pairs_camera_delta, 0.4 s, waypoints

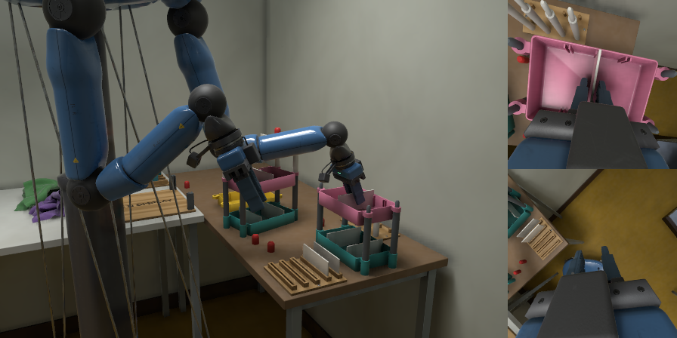R 7 67 934, 44 88 19, -12 27 -96, 34. L 312 88 1373, 38 83 40, 42 24 -88, 20. Base. Camera 636, -1 -96 -27

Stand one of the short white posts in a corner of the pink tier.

R: position x=+0 y=+0 z=+0 | L: position x=+2 y=-40 z=-4 rotation rx=-0.5 ry=-0.1 rz=+0.5 grip=+14 | base forward=+0 left=+0 turn_left=+0.0
